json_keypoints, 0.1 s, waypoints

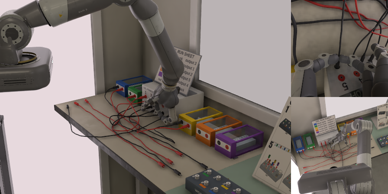R 600 213 813, -9 34 -93, -48 81 34, 0, tips 0 -14 158, 30 94 176, 0 8 160, -30 94 176. Base. Camera 293 -1493 1590, 13 92 -36, 99 -14 -1
{"arm": {"points": [611.1, 171.9, 925.1, 604.5, 205.0, 809.5, 594.9, 221.1, 816.4], "thumb": [0.0, -14.0, 158.4], "index": [30.3, 94.0, 176.1], "middle": [0.0, 7.8, 160.0], "ring": [-30.3, 94.4, 176.0]}, "base": [0.0, 0.0, 0.000]}

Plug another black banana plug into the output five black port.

{"arm": {"points": [618.7, 176.1, 926.9, 613.5, 209.6, 811.4, 603.7, 225.7, 818.2], "thumb": [0.0, -7.2, 153.5], "index": [30.3, 94.9, 176.1], "middle": [0.0, -2.6, 154.3], "ring": [-30.3, 94.5, 175.9]}, "base": [0.1, 0.0, 0.000]}
